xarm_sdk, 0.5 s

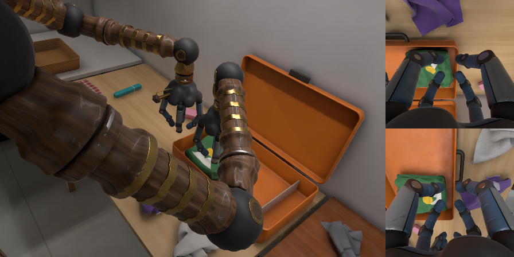R 644 -88 190, 0 1 -100, -70 71 0, 40, tips 0 -30 179, 30 0 179, 0 30 179, -30 0 179. L 643 101 190, 0 0 -100, -71 71 0, 40, tips 0 30 179, 30 0 179, 0 -30 179, -30 0 179. Base. Camera 85 -579 850, 53 59 -61, 78 -62 8
right.set_servo_cartesian([643.6, -87.7, 189.6, 179.7, 0.2, -135.3])
right.set_gripper_position(176)
right.move_thumb(0.0, -30.2, 179.4)
right.move_index(30.0, 0.1, 179.0)
right.move_middle(-0.2, 29.8, 179.1)
right.move_ring(-29.8, 0.0, 179.1)
left.set_servo_cartesian([642.5, 101.0, 189.8, 180.0, 0.1, -134.9])
left.set_gripper_position(175)
left.move_thumb(0.0, 30.0, 178.8)
left.move_index(29.8, -0.4, 179.0)
left.move_middle(0.1, -29.9, 179.2)
left.move_ring(-29.8, 0.4, 179.0)
base.move(0.0, 0.0, 0.0)

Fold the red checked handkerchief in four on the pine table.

right.set_servo_cartesian([634.0, -91.6, 198.3, 180.2, 0.2, -135.2])
right.set_gripper_position(175)
right.move_index(30.1, 0.2, 179.0)
right.move_middle(-0.2, 29.9, 179.0)
right.move_ring(-29.9, 0.0, 179.1)
left.set_servo_cartesian([633.4, 108.3, 198.9, 180.0, 0.0, -134.9])
left.set_gripper_position(174)
left.move_index(29.4, -0.4, 178.9)
left.move_middle(0.1, -30.0, 179.2)
left.move_ring(-29.5, 0.4, 179.0)
base.move(0.0, 0.1, 0.0)
